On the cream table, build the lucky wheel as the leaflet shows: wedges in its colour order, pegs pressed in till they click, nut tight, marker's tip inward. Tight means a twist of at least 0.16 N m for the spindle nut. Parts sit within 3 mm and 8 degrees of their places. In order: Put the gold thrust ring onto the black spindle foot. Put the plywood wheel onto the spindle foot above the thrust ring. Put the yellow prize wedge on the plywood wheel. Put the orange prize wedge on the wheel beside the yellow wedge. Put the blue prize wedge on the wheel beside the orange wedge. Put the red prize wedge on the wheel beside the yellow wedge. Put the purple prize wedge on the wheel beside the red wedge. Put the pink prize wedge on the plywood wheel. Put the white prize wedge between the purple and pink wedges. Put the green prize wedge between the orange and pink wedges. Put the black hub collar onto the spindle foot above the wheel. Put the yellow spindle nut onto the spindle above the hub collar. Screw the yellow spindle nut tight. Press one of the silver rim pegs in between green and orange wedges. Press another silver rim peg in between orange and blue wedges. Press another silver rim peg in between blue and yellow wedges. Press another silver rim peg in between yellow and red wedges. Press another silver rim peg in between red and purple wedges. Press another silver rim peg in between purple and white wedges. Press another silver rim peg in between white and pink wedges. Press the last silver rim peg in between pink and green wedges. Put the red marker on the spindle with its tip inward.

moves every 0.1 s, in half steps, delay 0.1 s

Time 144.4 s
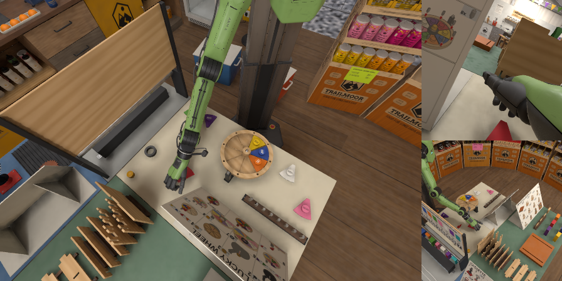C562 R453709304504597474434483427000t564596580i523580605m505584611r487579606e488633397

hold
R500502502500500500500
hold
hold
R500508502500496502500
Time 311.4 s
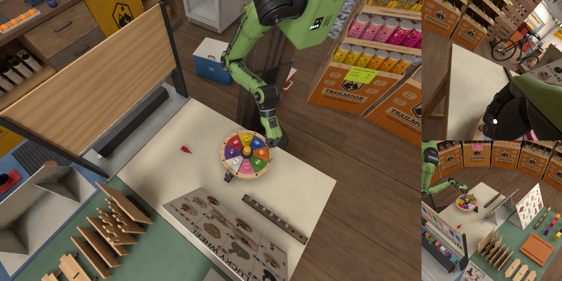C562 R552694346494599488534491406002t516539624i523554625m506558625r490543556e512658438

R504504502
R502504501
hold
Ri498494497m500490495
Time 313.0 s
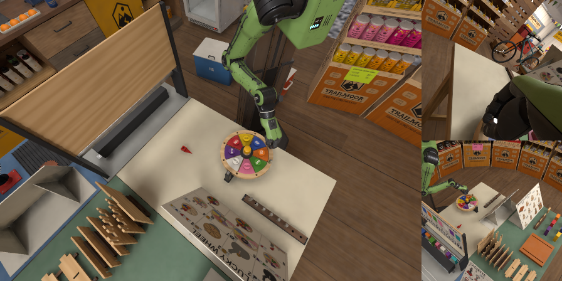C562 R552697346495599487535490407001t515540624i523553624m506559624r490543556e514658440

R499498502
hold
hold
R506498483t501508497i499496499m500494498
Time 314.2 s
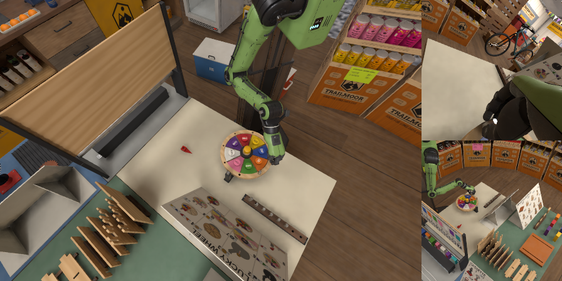C562 R551695325493599489525491403008t516537624i524557624m506562626r490543556e516664418

hold
hold
hold
R500482500498500499500t499490499i500508500m500507499r500499503
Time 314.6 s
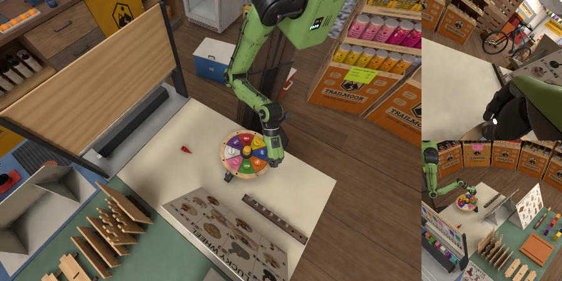C562 R551695324493599489524491403007t516537624i524557624m506561626r490543556e516664417

R500466496498502499500t499485500i500512501m500511499r500499505
R504464469497504501500t499488500i500510501m500509499r500499505
R510472438500506500500t500495501m500503500r500499505
R513490413500506500500r500499504
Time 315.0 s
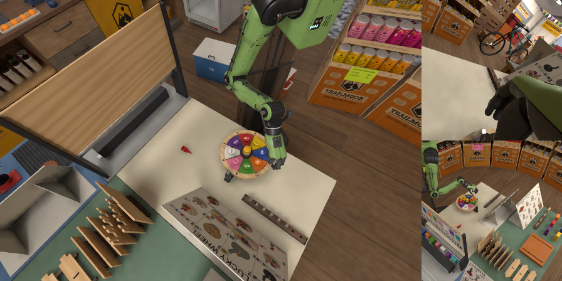C562 R551689320492599488522490403031t515524624i524568625m506571625r490542561e516664414

R514506398500506500500t500501500r500498504
R514512393500506500500
R514514393
R512514393500504500500
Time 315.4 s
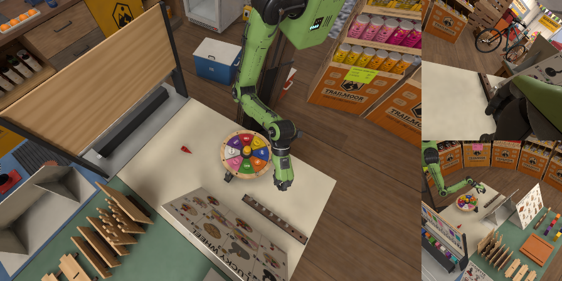C562 R554690298492599489517491402030t515524624i524569625m506570625r490540566e524665394

R512514393
R514516393498502499500
R512516397498502499500
R510512411
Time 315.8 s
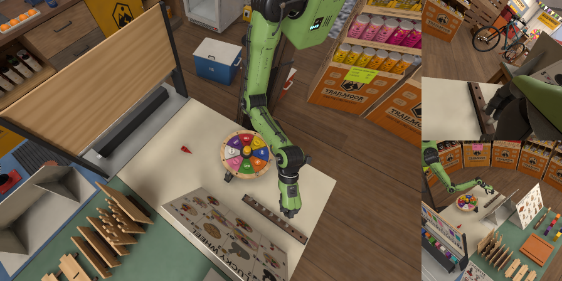C562 R557694275492599490515491402030t515524624i524569625m506570625r490540566e532660375

R508510428500500500500
R505508453
R502504472
R502502487
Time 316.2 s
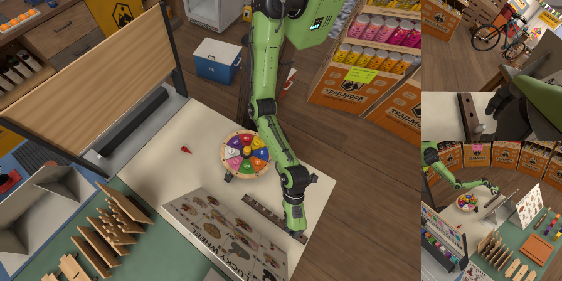C562 R558696261492599491515492401030t515524624i524569625m506570625r490540566e538652361

hold
hold
hold
R498510499t500505500i500495500m500495500
R498522499
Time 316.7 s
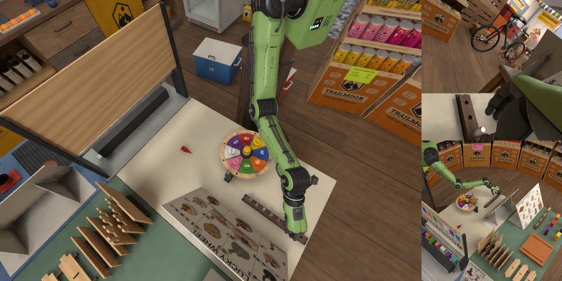C562 R558696260492599490515491402030t515524624i524569625m506570625r490540566e538651360

R500528500t500505500i500495500m500495500
R502528501t500504500i500495500m500495500
R500524500t500504500i500495500m500495500
R500518500500498500500t500504500i500494500m500495500
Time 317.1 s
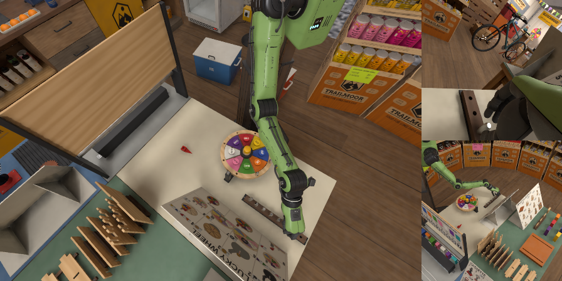C562 R558701260493599490515491402018t515530624i524563626m506564625r490540566e539651359

R500510500t500504500i500495500m500495500
Rt500504500m500495500
Rm500499500
Rt500504499i499498499m500498499
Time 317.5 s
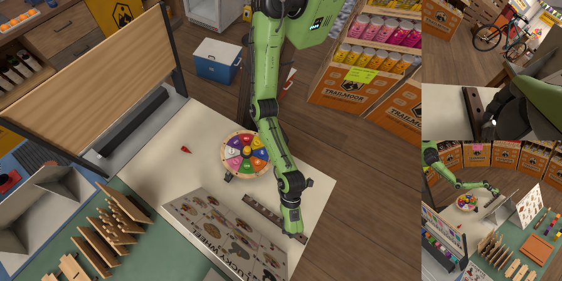C562 R558704260492599490516491402007t515534625i524556626m506558626r490540566e539651359

Rt500506498i499496499m500497498r500500497
R500498500i499497499
R500486500t500507498i499496499m500496498r500500497
R502472505498500499500r500500497
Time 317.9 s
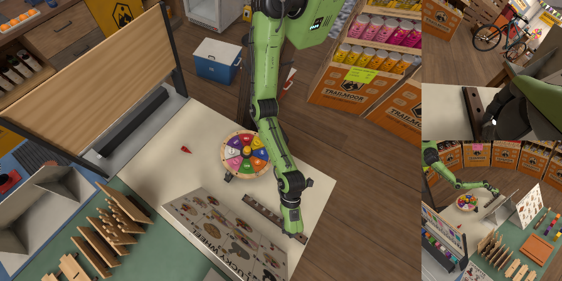C562 R558704260492599490516491402005t515536624i524555625m506557625r490540563e539651359

R506466525
R510470552500496500500r500500497
R515478579500492500500
R517486597500492500500t500508498m500495499r500501498
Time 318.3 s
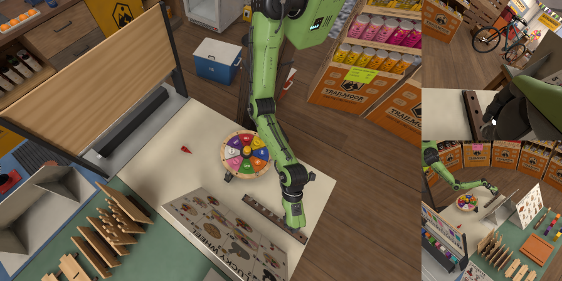C562 R559697265493599489517490402005t515536624i523555625m506557625r490540560e537655365

R516490605500490500500t501509497i499496498m500495498r500501498
R512490608500490500500t501510497i499495498
R508492608501492498500r500501498
R501492607501492498500
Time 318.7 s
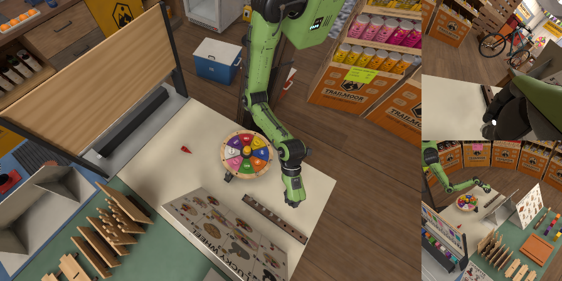C562 R563694290494599487524489404004t515536624i523555625m507557625r490541557e533665389

R494492608500492500500t500509497i499496499r500501499
R490492608500494500500
R486492607503496499500
R483492605503496499500
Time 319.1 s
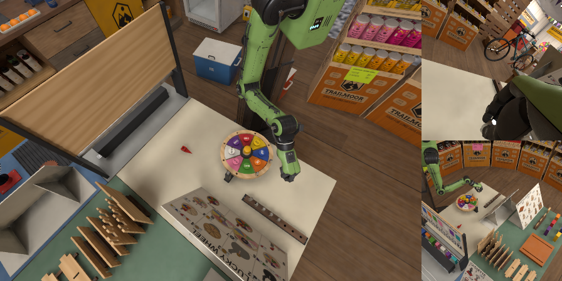C562 R561692310495599487529489405004t515536624i523555625m507557625r490542556e529667405

R476494604502496501500
R472496600502496501500
R473500587
R477502571502498501500
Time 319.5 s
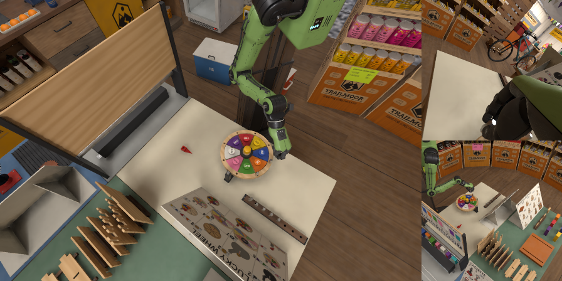C562 R557691333495599487531490406004t515536624i523555625m507557625r490542556e520664426

R483506549502498501500t500508498i500497499r500501499
R489508528502498501500t500506498m499496499r500501500
R494506513
Ri499498499r500500501
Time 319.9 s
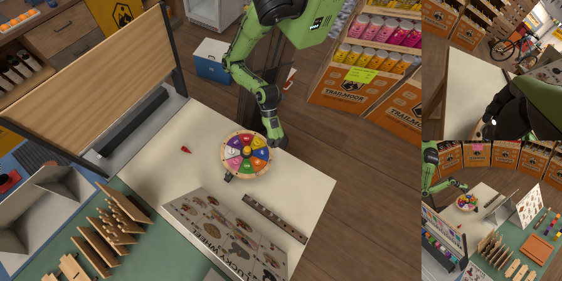C562 R552692344495599488533490406005t515536624i524555625m506557625r490543556e513659437

R502500501
hold
Rt500508498i499497499m500496498r500500501
R502502501497498501500t500512496i499495498m500494497
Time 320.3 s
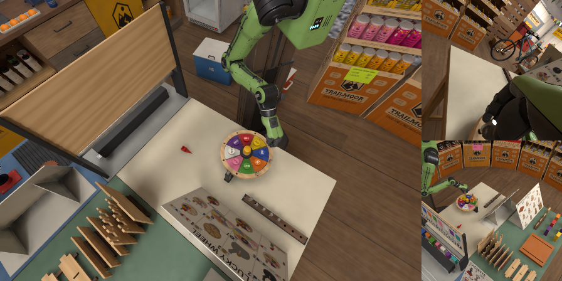C562 R552692345495599488533491406004t515536624i524555625m506557626r490543557e513659438

R503504504497494501500r500500499
R503508504497496501500t500512496i499494498m500493497
R501510503
R497508501
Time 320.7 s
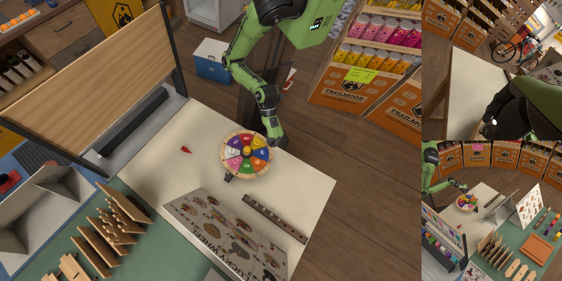C562 R553693345494599486535489407003t515537624i524554625m506556625r490543556e514658439

R495502497
R493502497
R495502497500502500500
R502502501500500500500
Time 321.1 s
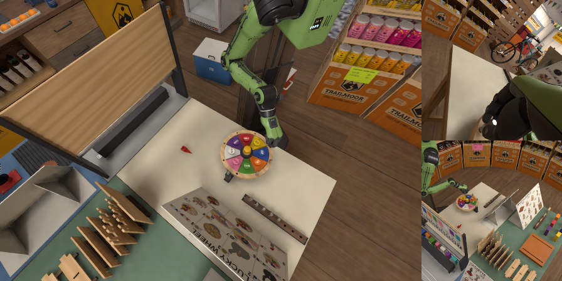C562 R552694345494599486535489407003t515537624i524554625m506556626r490543556e512658439

R505504503t500514495m499492496
Rt500512496i499496498m499493496
R502504501i499495498
Rt500515495m500492496
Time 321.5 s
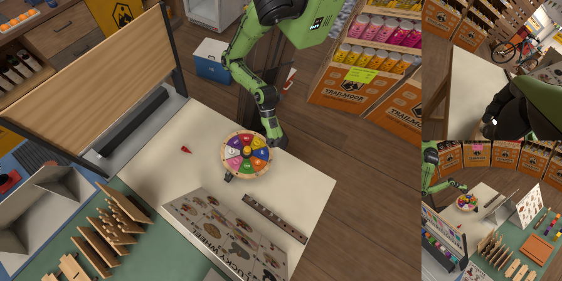C562 R552694345494599486535489407003t515537624i524554625m505556625r490543556e513658439

Rt501516494i498494498m500491496
Rt501517494
Ri498493498
hold
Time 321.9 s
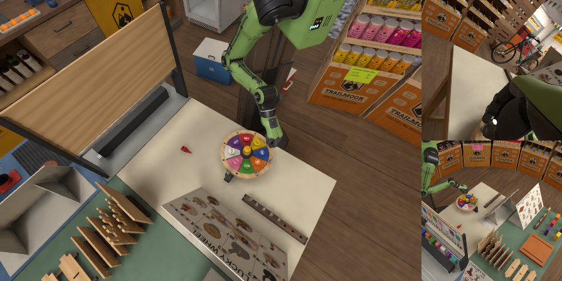C562 R553694345495599486535489407002t515538624i524554625m505556625r490543556e513658439

R500506500
R500510500
R500516500
R500520500502500501500
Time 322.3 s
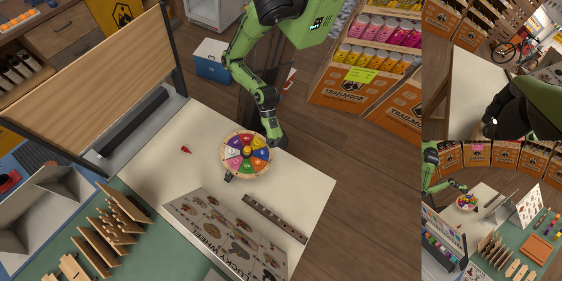C562 R553695345495599486535489407002t515538624i524553625m505556625r490543556e513658440

R500522500
R498524499
R498520499
R499514502502500501500
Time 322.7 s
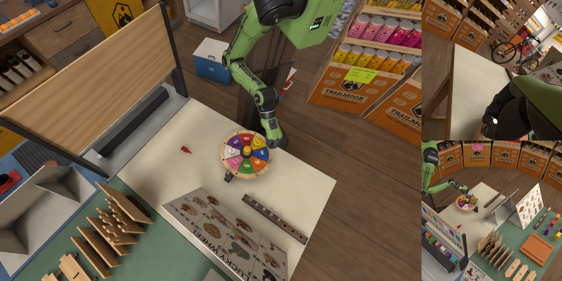C562 R553697345495599486535489407001t515538624i524553625m505556625r490543556e514658440

R499506502t500515494
R499498502
R499498502
R502498501
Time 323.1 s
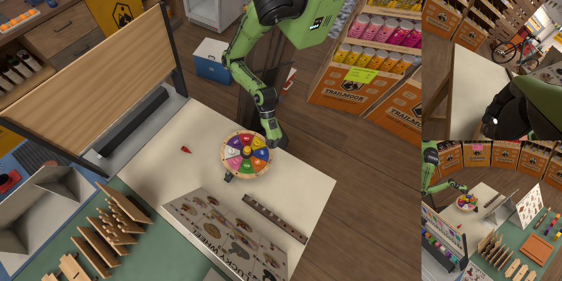C562 R553696345494599486536489407001t515538623i524553625m505557625r490543556e514658440

hold
Rt499513495i499495497
R502500496t499510496i499496498m500492496
R504496482t500504499i500499500m500497499
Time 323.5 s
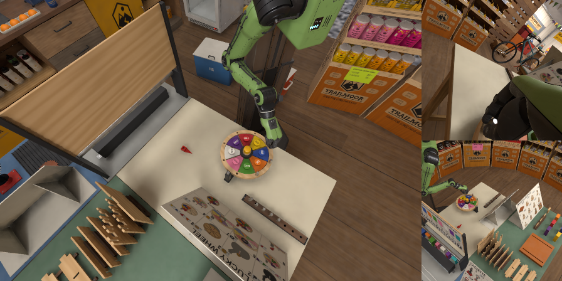C562 R553696346494599487536490407001t515538623i524553625m505557625r490543556e514658440

R508494466500502500500t500499500i500501501m500501500
R507496448500506500500t500498500i500502500m500502500
R505500436500508500500i499502500m500503500
R495500433500510500500
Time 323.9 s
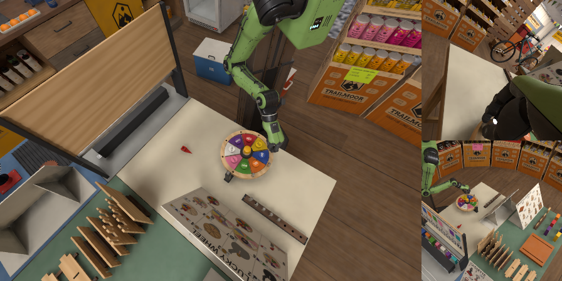C562 R554695339494599487533489406005t516536624i524554626m505558625r490543556e516661433

R488498437500510500500
R485498453500510500500m500499500
R487498467
R492500485500504500500
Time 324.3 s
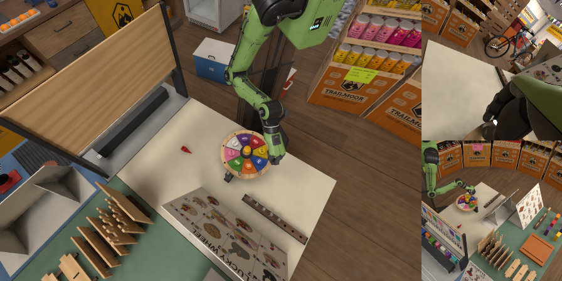C562 R552695326493599487527490404007t515536624i523556626m505560626r490543556e516664420

hold
hold
R500484500t499496500i500504500m500503500
R500470496497502501500t499487500i501513499m500510500r500498505
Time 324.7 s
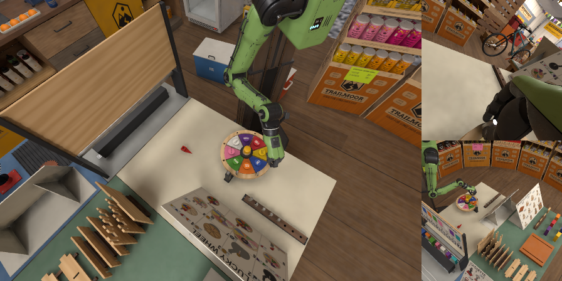C562 R551695324493599488525490404007t515535624i523556626m505560626r490543556e515664418

R501464474498504499500t500489501i500515499m501510500r500499505
R503468448498508499500i500509500m501506500r500499505
R504484422500508500500r500499505
R503504406502508501500r500499505
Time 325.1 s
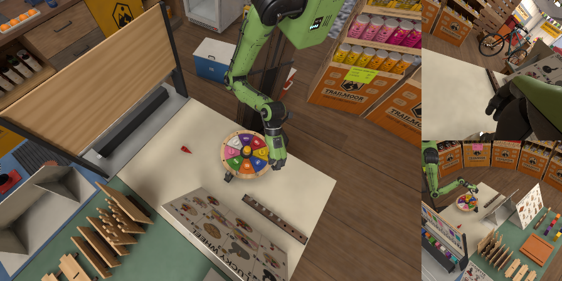C562 R551688318493599486522488403030t515524624i524570625m506569626r490541561e516665411

R502512399502508501500i500499500
R501514401500508500500
R501514401501508498500
R501516401501508498500
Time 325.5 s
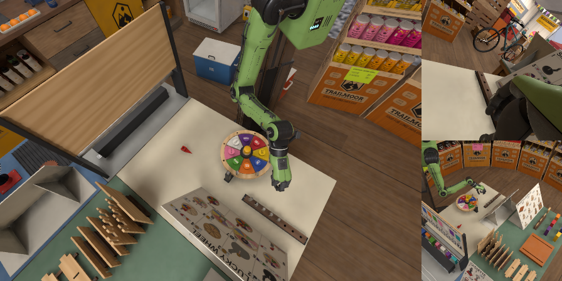C562 R552690298492599488516490402031t515524625i524570625m506569626r490540566e523664392

R501516401500506500500
R500516404500504500500
R500512418500504500500
R501510434
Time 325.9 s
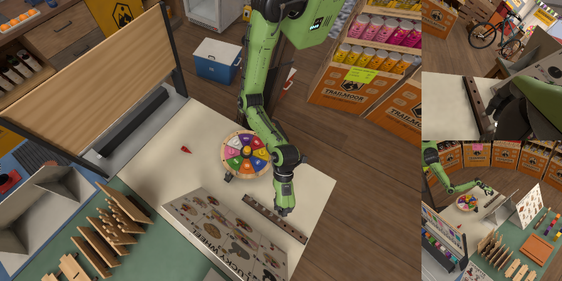C562 R552694276492599490511491401031t515524625i524570625m506569626r490540566e530659374

R499506455
R498504472
R497502488
R499500497
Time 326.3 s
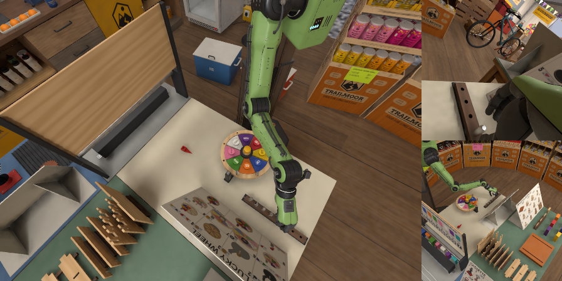C562 R552696265492599490510491401031t515524625i524570625m506569626r490540566e533655365

hold
hold
R500510500t500505500i500496500m500495500
R498522499t500506500i500495500
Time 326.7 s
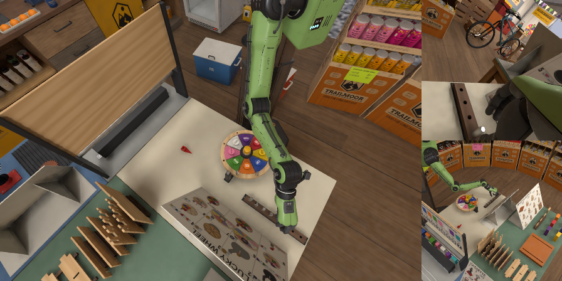C562 R552696265492599490510491401030t515524625i524569625m506569626r490540566e533655365

R500530500501500498500t500506500i500495500m500494500
R500530500t500505500i500495500m500494500
R500524500t500505500i500495500m500494500
R500518500500498500500t500505500i500495500m500494500
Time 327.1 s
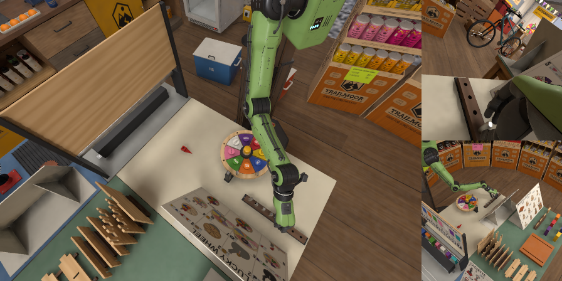C562 R551702265492599491510491401015t515531625i524563625m506561626r490540566e533655365

Rt500505500i500495500m500495500
Rt500502499i500499499m500498499
Rt500506498i500497499m500497498r500500499
Rr500500497
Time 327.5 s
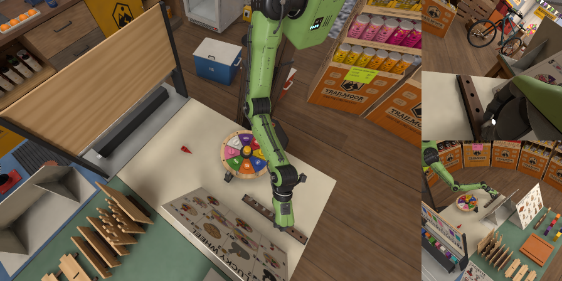C562 R552704265492599490510491401007t515535625i524558625m506557626r490540566e534655365

Rt500504499i500499500m500498499
R500498500t500504499i499498500m500498499r500500497
R500488500t500505498i499498499m500497499r500500497
R503474504t500506498i499497499
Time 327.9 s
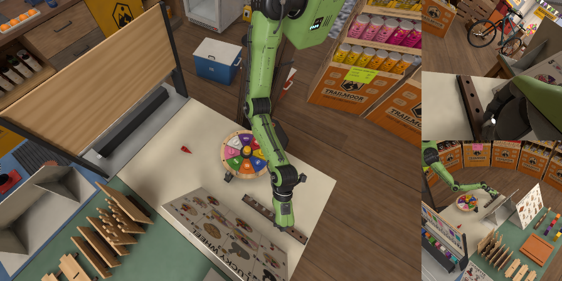C562 R552703265492599490510491401006t515536624i524558625m506556625r490541562e534655365

R508466524498498499500r500501497
R515466547498496499500
R521476572500492500500m500497499r500501498
R525484590500490500500t500507498i499496499m500496499r500501498
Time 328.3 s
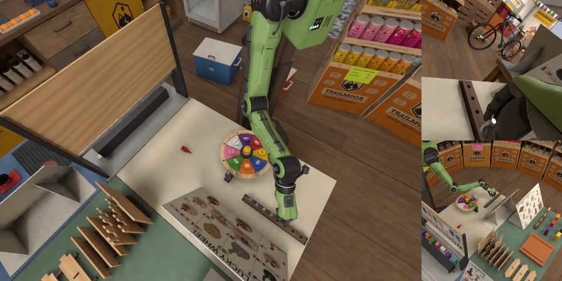C562 R554696272492599489512490401005t515536624i523558625m506556625r490541559e532657369

R523490600500488500500t500508498
R519490603500488500500m500496498r500501498
R515490603500490500500t501509498
R510490603501490498500i500496498
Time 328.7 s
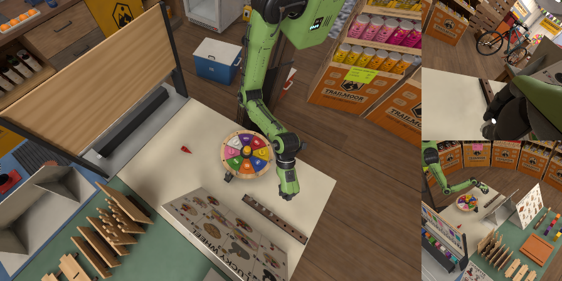C562 R558694293493599488521489403005t515537624i523557625m506556625r490543556e530664387

R504490602502490501500
R499490602502492501500
R495490602501492498500
R491490602500494500500
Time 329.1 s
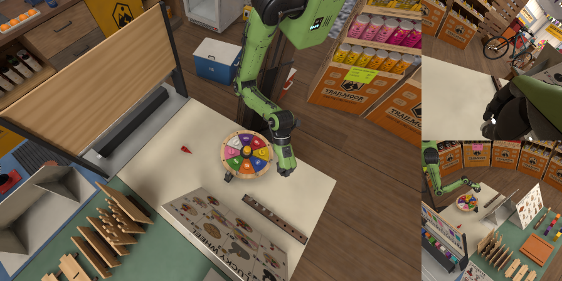C562 R559691315494599487527489404004t516537624i524557625m506556625r490543556e526667406

R483496599502494501500
R481500595502496501500
R480504583502496501500
R481506566502496501500t500507498
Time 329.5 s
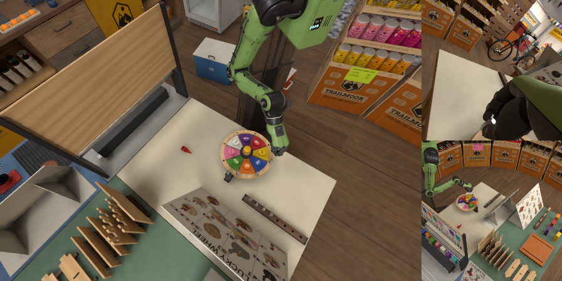C562 R555690336495599487531489406004t516537624i524557625m506556625r490543556e519663426

R487508545t500506498i499496499m500497499
R493508528502498501500t500505498i499497499
R497508512r500500501
hold
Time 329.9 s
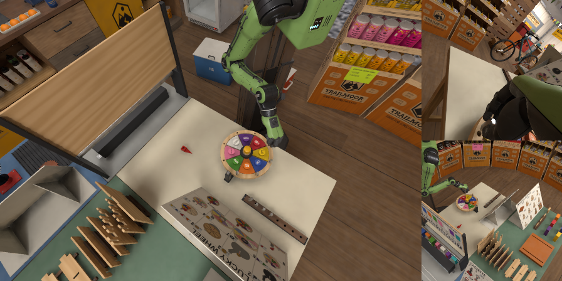C562 R552692345495599488533491406005t516536624i524557625m506556625r490543556e514659437

R500500500m500498499
hold
Rt500507498i499496499m500497499
R499500502503504499500t501511496i499494498m499495497
R498502504504506497500
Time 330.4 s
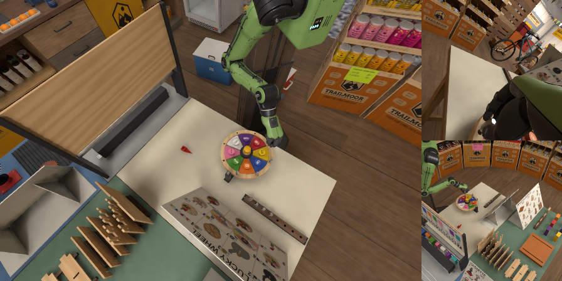C562 R552692345495599488533491406005t515536624i524557625m506556625r490543557e513659438

Rt501512496m500495498r500500499
R501504503t501511497i498494498
R502506501
R502508501500500500500
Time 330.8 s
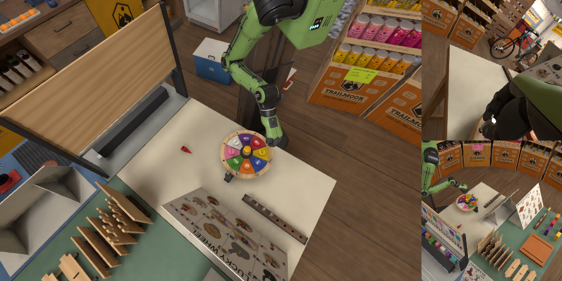C562 R552692346496599490531492405004t516537624i524557625m506555625r490543556e513659438

R498506499
R495504497
R492502498500502500500
R494502499
